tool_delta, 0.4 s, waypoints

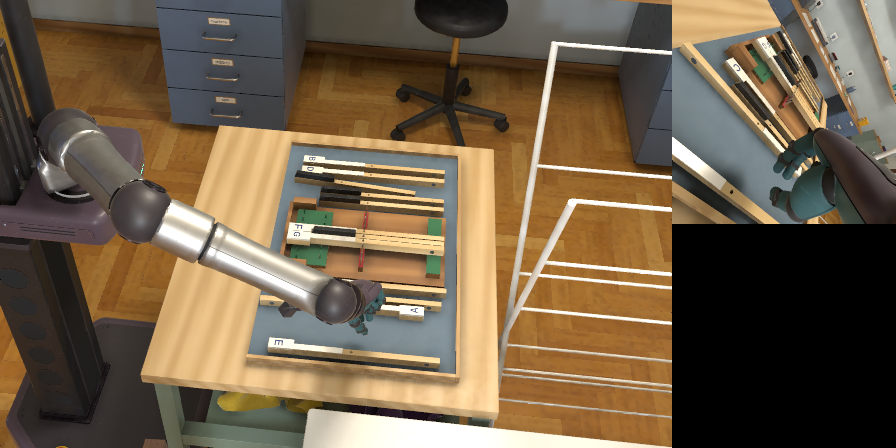R 82 1364 1056, 31 95 -2, 10 -1 100, 15, tips 15 32 124, 24 62 126, 6 62 125, -10 40 66, -22 40 59. Base. Camera 1456, 1 72 70, 100 -2 0

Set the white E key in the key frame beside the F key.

R506475531501501499499t500500500i500499500m500499500r500500500l500500500
